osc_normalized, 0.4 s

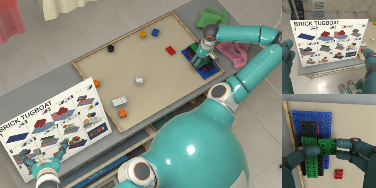R 317 -407 83, 1 0 -100, 6 100 0, 25, tips 0 -23 130, 12 19 130, -12 19 131. L 327 426 380, 73 -37 -58, -38 -92 11, 126, tips 0 75 145, 12 -74 147, -12 -74 147. Base. Camera -225 591 1720, 32 -36 -87, -68 -73 5

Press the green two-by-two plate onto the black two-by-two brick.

[-0.172, -0.192, -0.043, -0.006, 0.001, -0.145, 0.84, 0.000, 0.000, 0.000, 0.000, 0.000, 0.000, 0.000, 0.000, 0.000, 0.000, 0.000, 0.000, 0.000, 0.000, 0.000, -1.00, 0.000, 0.000, 0.000, 0.000, 0.000, 0.000, 0.000, 0.000, 0.000, 0.000, 0.000, 0.000]
